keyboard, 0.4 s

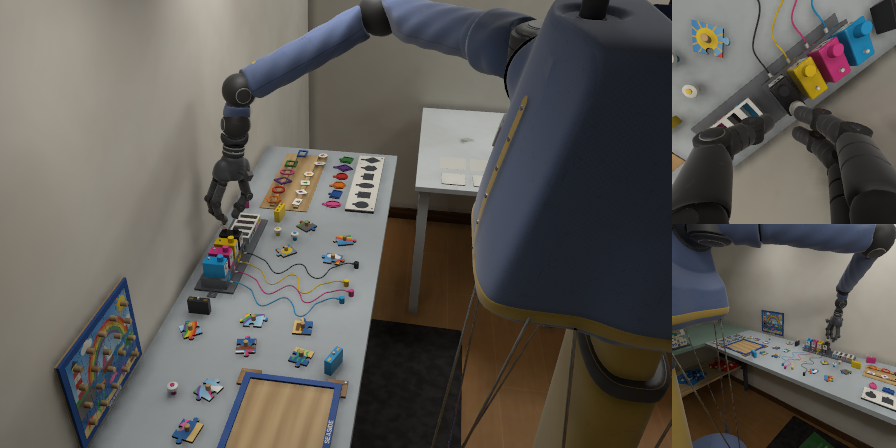R -297 913 1510, -13 98 -13, -74 -19 -65, 23, tips 0 -24 176, 15 22 178, -15 22 179. Base. Camera 1842, 1 53 85, 100 -1 0

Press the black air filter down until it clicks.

> d3 f11 w1 index 0 2 1
